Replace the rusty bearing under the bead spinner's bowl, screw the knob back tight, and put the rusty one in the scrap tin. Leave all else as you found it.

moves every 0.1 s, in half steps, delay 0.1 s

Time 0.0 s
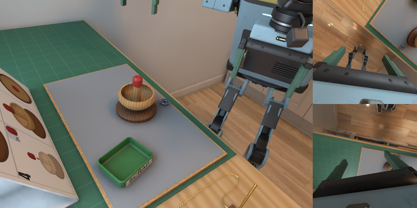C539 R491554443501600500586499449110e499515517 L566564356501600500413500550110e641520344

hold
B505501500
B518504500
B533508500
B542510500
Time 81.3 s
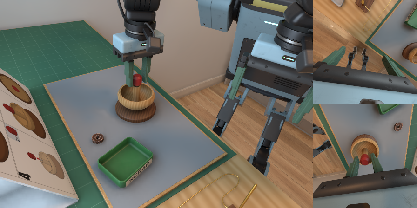C539 R495580374499600500418500443036e492498446 L560564335501600500413500550110e634520323

R500500500498494499500
R500500500500456500500
R500500500500416500500
R500498500500400500500
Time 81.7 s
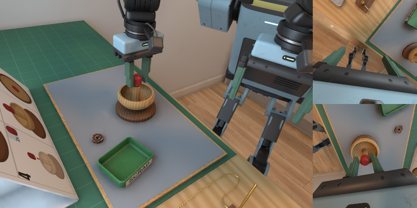C539 R495580374500600500427500432036e492499447 L560564335501600500413500550110e634520323

R500498500502398501500e483528507
R499500502502396501500
R497500501500396500500
R500500500500396500500
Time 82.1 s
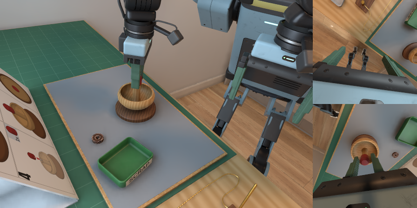C539 R495580374500600500496500400036e488505448 L560564335501600500413500550110e634520323

R500500500502396501500
R500500500502396501500
R500500500500396500500
R500500500500398500500
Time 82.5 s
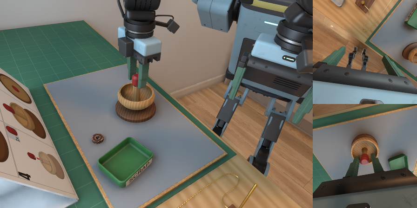C539 R495580374500600500569500427036e486508449 L560564335501600500413500550110e634520323

R500498500502398501500e491520500
R500500500502396501500
R500500500500396500500
R500500500500396500500
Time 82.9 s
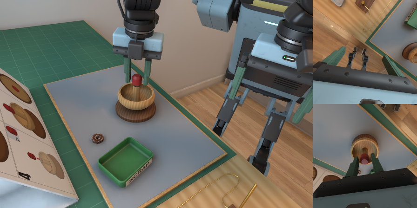C539 R495580374500600500600500497036e485512449 L560564335501600500413500550110e634520323

R500500500502396501500
R500500500502396501500
R500500500500396500500
R499500502500396500500e494516504
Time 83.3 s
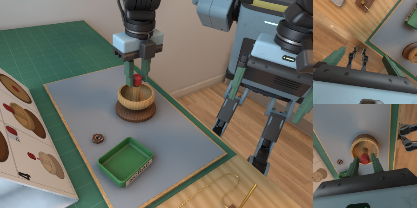C539 R495580374500600500572500570036e484514449 L560564335501600500413500550110e634520323

R499500502500396500500
R500500500500396500500
R500498500500396500500
R500500500500396500500e496512498
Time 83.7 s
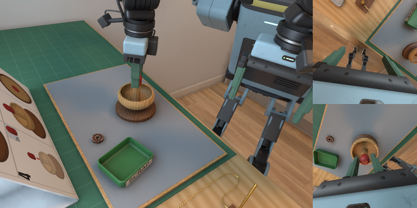C539 R495579375500600500501500600036e483516450 L560564335501600500413500550110e634520323

R500500500499396502500
R500500500499396502500
R500500500502404501500
R500500500502442501500e496512498
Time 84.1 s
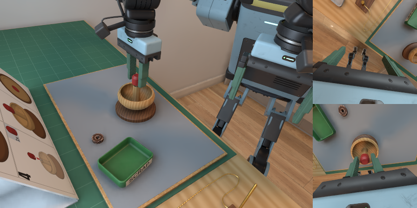C539 R495579374500600500429500570036e482518450 L560564335501600500413500550110e634520323

R500500500500480500500
hold
hold
R501498498500500500464
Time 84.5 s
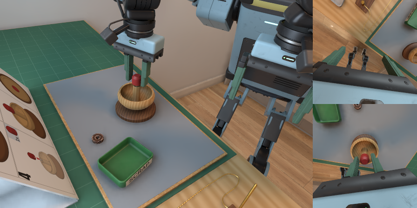C539 R495579375500600500413500549036e482520450 L560564335501600500413500550110e634520323

hold
R500500500
hold
R500500500500508500500
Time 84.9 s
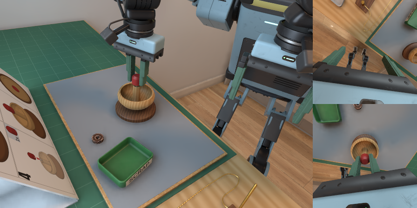C539 R495579374500600500413500549025e482520450 L560564335501600500413500550110e634520323

R500502500500544500500
R500502500500582500500
R500504500498600499500
R500504500498602499500
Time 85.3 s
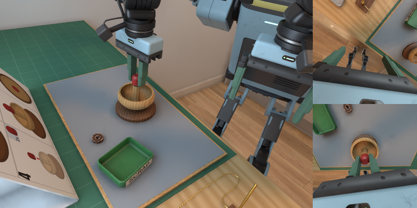C539 R495579374500600500433500575025e482518450 L560564335501600500413500550110e634520323

R500504500500602500500
R501506498500604500500e502496496
R501506498498604499500
R501506498498604499500
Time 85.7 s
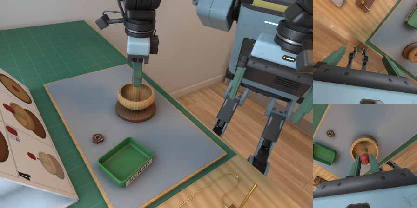C539 R495579374500600500506500600025e483516450 L560564335501600500413500550110e634520323

R501506498498602499500
R501506498498602499500
R501506498498604499500e503494499
R501506498498604499500
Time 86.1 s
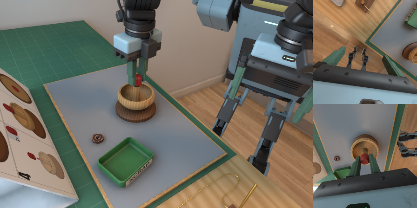C539 R495579374500600500575500567025e484513450 L560564335501600500413500550110e634520323

R501506498498602499500
R501506498500602500500
R499506497500604500500e504492497
R499506497498604499500
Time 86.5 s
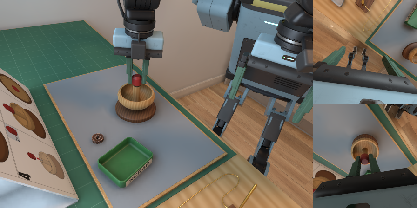C539 R495579374500600500600500494025e485511449 L560564335501600500413500550110e634520323

R499506497498604499500
R499506497498602499500
R499506497498602499500
R499506497498602499500e505490498
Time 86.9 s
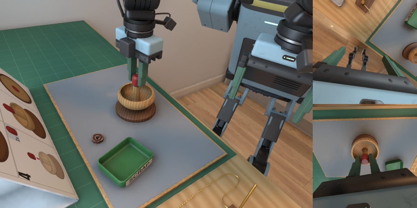C539 R495579375500600500566500425025e487508449 L560564335501600500413500550110e634520323

R499506497498604499500
R499506497498604499500
R501506498497604501500
R501506498497602501500
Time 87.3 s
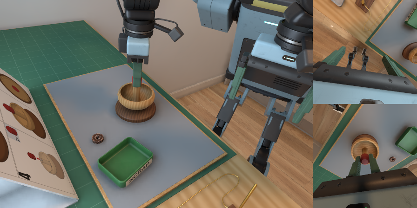C539 R495579375500600501494501400025e488504448 L560564335501600500413500550110e634520323

R501506498498602499500
R501506498498596499500e509486495
R500506500500560500500
R500506500500520500500
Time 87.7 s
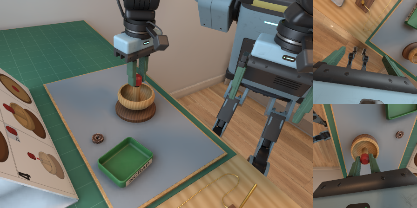C539 R495579375500600500426500433025e491500447 L560564335501600500413500550110e634520323

hold
hold
R501506498500498500511
hold
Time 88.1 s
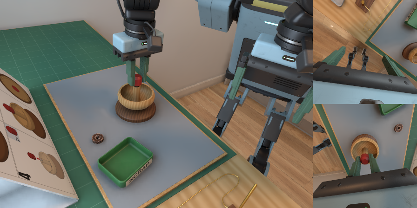C539 R495579375500600500420500440025e491499447 L560564335501600500413500550110e634520323

hold
hold
R499500502500476500500
R499500502500436500500
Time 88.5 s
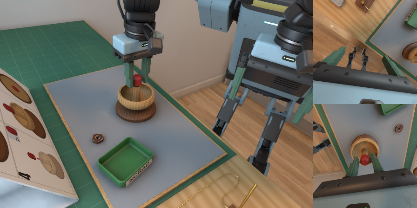C539 R495580374500600500422500437036e491500447 L560564335501600500413500550110e634520323

R500500500500406500500
R500500500500398500500
R500498500500398500500
R500500500500396500500
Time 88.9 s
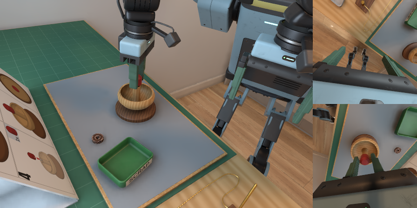C539 R495580374500600500480500402036e489503448 L560564335501600500413500550110e634520323

R500500500500396500500
R500500500502396501500e488522501
R500500500502396501500
R500500500500398500500
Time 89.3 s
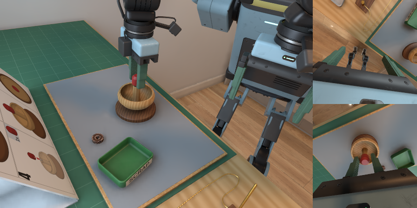C539 R495580374500600500556500417036e487507449 L560564335501600500413500550110e634519323

R500500500500398500500
R500500500502398501500
R498498499502396501500
R500500500500396500500e492520503
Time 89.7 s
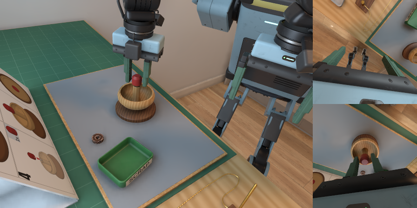C539 R495580374500600500598500481036e485510449 L560564335501600500413500550110e634519323

R500500500500396500500
R500500500500398500500
R500500500500398500500
R500500500502396501500
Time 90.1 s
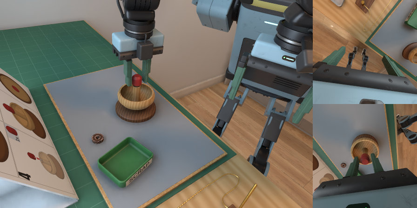C539 R495580374500600500588500548036e484514450 L560564335501600500413500550110e634520323

R500500500502396501500
R500500500500396500500e494516504
R500500500500396500500
R500500500500396500500
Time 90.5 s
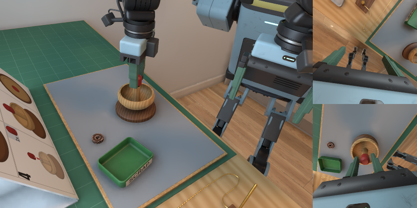C539 R495580374500600500518500598036e483516450 L560564335501600500413500550110e634520323

R500498500500398500500
R500498500500398500500
R500500500500396500500e495516502
R500500500500396500500
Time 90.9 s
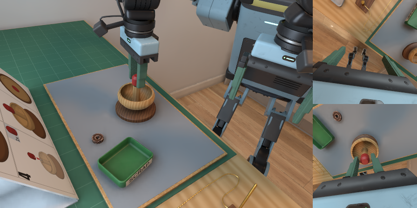C539 R495579374500600500443500582036e483517450 L560564335501600500413500550110e634520323

R500500500500420500500
R500500500499462502500
hold
R500500500500500500500
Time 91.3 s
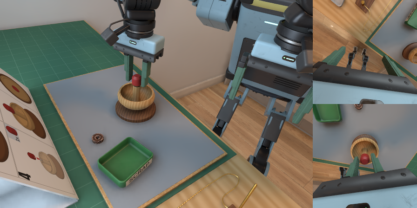C539 R495580374500600500412500548036e482519450 L560564335501600500413500550110e634520323

hold
R500500500500500500464
hold
hold
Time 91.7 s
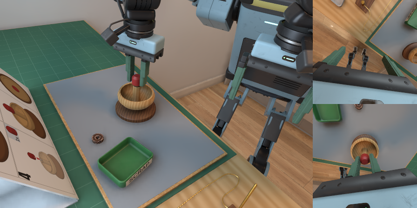C539 R495580374500600500412500547026e482519450 L560564335501600500413500550110e634520323

hold
R500500500500524500500
R500502500500566500500
R500502500500594500500
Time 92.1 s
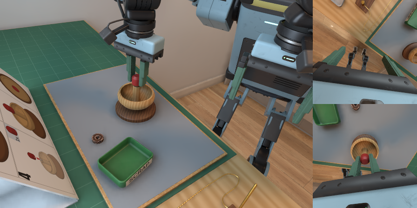C539 R495580374500600500420500559025e482519450 L560564335501600500413500550110e634520323

R500502500498602499500e501496503
R500504500498602499500
R500504500498604499500
R500506500498604499500
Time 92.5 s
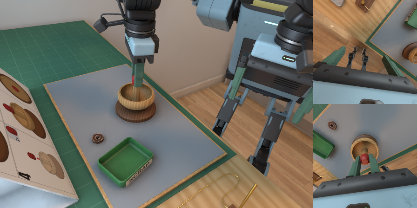C539 R495580374500600500484500599025e483517450 L560564335501600500413500550110e634520323

R500506500498602499500e502496501
R500506500498602499500
R500506500498602499500
R500506500500604500500
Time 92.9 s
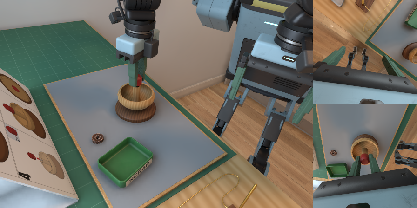C539 R495580374500600500558500581025e483515450 L560564335501600500413500550110e634520323

R500506500500604500500e503492499
R500506500498602499500
R500506500498602499500
R500506500498604499500
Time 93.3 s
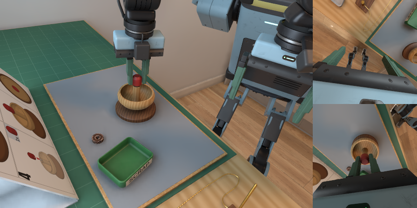C539 R495580374500600500599500516025e484513450 L560564335501600500413500550110e634520323

R500506500500604500500e504492497
R500506500501602498500
R500506500498602499500
R501506498498604499500
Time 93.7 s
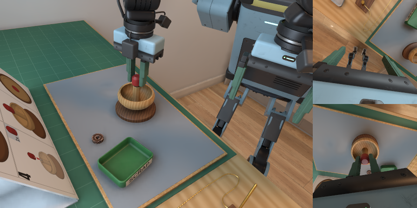C539 R495580374500600500581500441025e486510449 L560564335501600500413500550110e634520323

R501506498499604497500
R501506498498602499500
R501506498498602499500e505490498
R501506498498602499500
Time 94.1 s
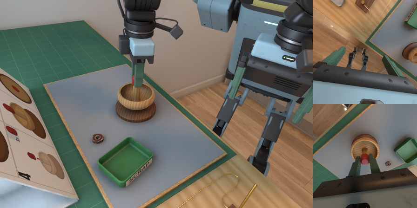C539 R495580374499600500515500401025e488506448 L560564335501600500413500550110e634520323

R501506498498602499500
R501506498498604499500
R501506498498604499500
R501506498498580499500
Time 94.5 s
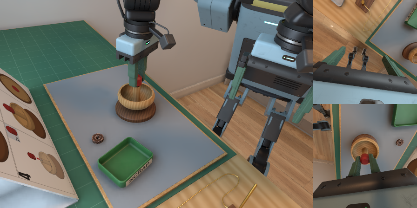C539 R495580375500600501441500419025e490502447 L560564335501600500413500550110e634520323

R501506498498538499500
hold
hold
R501506498500498500511
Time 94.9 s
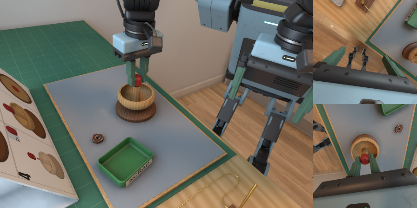C539 R495580375500600500421500438025e491500447 L560564335501600500413500550110e634520323

hold
hold
hold
R500498500500494500500
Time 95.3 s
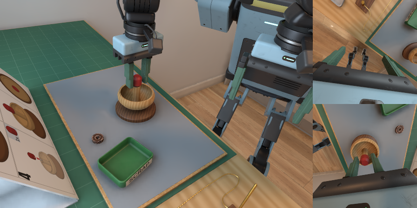C539 R495581374500600500422500438036e491500446 L560564335501600500413500550110e634520323

R500498500500456500500
R500500500500418500500
R500500500500400500500
R500500500500398500500e485524508
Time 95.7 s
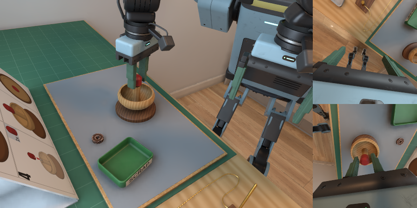C539 R495580374500600500454500411036e490502447 L560564335501600500413500550110e634520323

R500500500500398500500
R499500502500396500500
R499500502502396501500
R500500500502398501500
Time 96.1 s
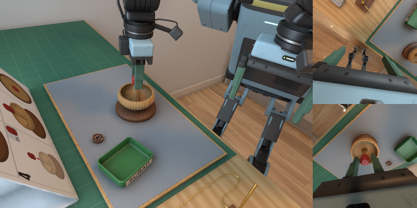C539 R495580374500600500531500405036e487506449 L560564335501600500413500550110e634520323

R501500498500398500500
R500500500500398500500e489522504
R500500500500396500500
R499500502500396500500
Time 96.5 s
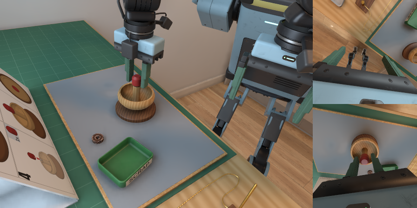C539 R495580374500600500589500454036e485510449 L560564335501600500413500550110e634519323

R500500500500398500500
R500500500502398501500
R500500500501398503500
R500500500500396500500e495516502
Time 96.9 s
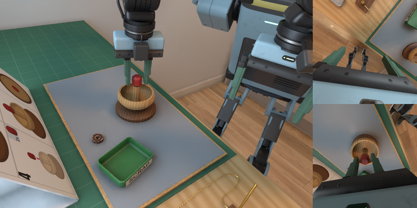C539 R495580374500600500595500531036e484513449 L560564335501600500413500550110e634519323

R500498500500396500500
R497500501500398500500
R500500500500398500500
R500500500502398501500e496512500
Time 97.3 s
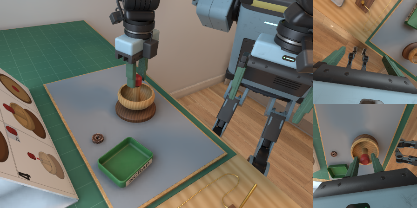C539 R495580374500600500545500589036e483515450 L560564335501600500413500550110e634520323

R501498498501396503500
R500500500500396500500
R500500500500398500500
R500500500500398500500e496514500
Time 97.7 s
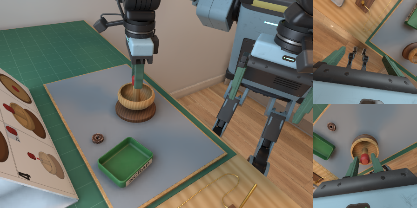C539 R495580374500600500468500595036e483517450 L560564335501600500413500550110e634520323

R500500500500396500500
R499500502500404500500
R500500500500442500500
R500500500500480500500
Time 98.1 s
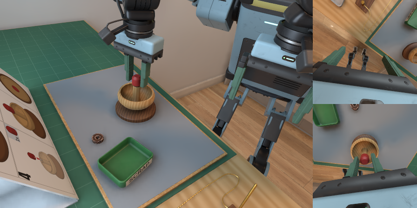C539 R495580374500600500414500551036e482519450 L560564335501600500413500550110e634520323

hold
hold
R500500500500500500464
hold
hold
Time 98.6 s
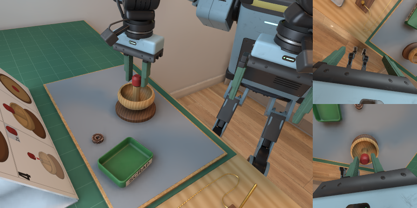C539 R495580374500600500412500547035e482520450 L560564335501600500413500550110e634520323

hold
R500500500500508500500
R500500500500544500500
R500502500500582500500e501498498
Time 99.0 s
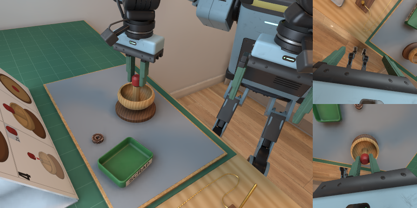C539 R495580374500600500412500548025e482519450 L560564335501600500413500550110e634520323

R500502500500600500500
R500504500500604500500
R500504500500604500500
R501504498498602499500e502494501
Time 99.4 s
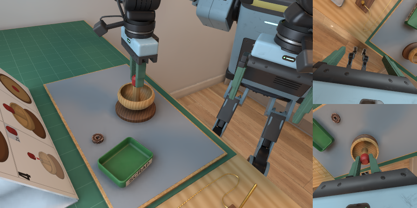C539 R495580374500600500465500594025e483518450 L560564335501600500413500550110e634520323

R501506498498602499500
R501506498498602499500
R501506498498604499500e502494501
R501506498498604499500
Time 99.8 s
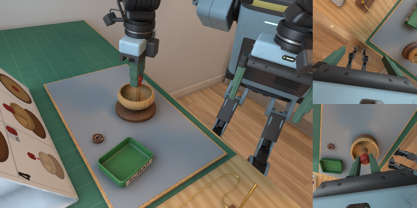C539 R495580374500600500541500591025e483515450 L560564335501600500413500550110e634520323

R501506498498602499500
R501506498498602499500
R501506498500602500500e503494499
R501506498500604500500
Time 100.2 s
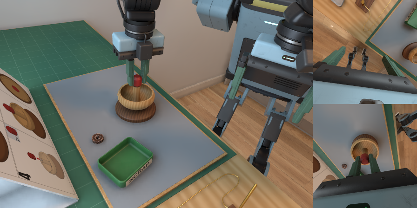C539 R495580374500600500594500535025e484513449 L560564335501600500413500550110e634520323

R501506498498604499500
R501506498498602499500
R501506498500602500500
R501506498500602500500e504490497
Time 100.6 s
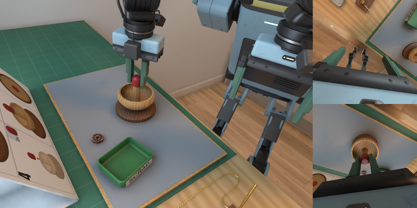C539 R495580374500600500594500467025e485510449 L560564335501600500413500550110e634520323

R501506498498604499500
R501506498498604499500
R501506498498602499500
R501506498498604499500
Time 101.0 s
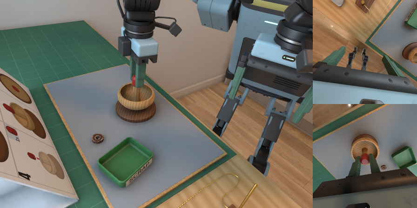C539 R495580374500600500535500406025e487507448 L560564335501600500413500550110e634519323

R501506498498604499500
R501506498498602499500e508488497
R501506498498602499500
R501506498498596499500
